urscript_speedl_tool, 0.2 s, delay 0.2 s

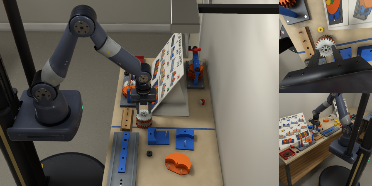R -6 1135 1150, 0 100 0, 100 0 2, 42. Base. Camera 2022, -2 67 75, 100 2 0

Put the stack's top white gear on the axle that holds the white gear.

speedl(in_tool([-0.002, -0.002, 0.002, 0.00, 0.00, 0.00]), a=5)
rq_move(157)
set_base([0.000, 0.000, 0.00])
